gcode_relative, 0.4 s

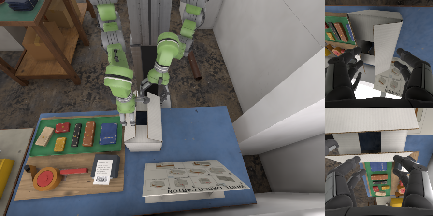R 512 -111 1096, 0 0 -100, 100 -4 0, 76, tips 18 -51 147, 18 41 147, -18 43 147, -18 -41 147. L 420 -5 1099, 27 -24 -93, 2 97 -24, 80, tips 18 48 146, 18 -48 147, -18 -47 147, -18 48 147. Base. Camera 816 -21 1713, -47 8 -88, 8 100 5

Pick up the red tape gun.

T1 G91 G1 X0.1 Y-0.2 Z0.0 A0.0 B0.0 C0.0 S58.8
T1 M100 (thumb) 0.0 6.6 0.1
T1 M100 (index) 0.0 -1.4 0.0
T1 M100 (middle) 0.0 -4.1 0.0
T1 M100 (ring) 0.0 1.1 0.0
T2 G91 G1 X-0.7 Y0.0 Z0.0 A0.0 B0.0 C0.0 S81.0
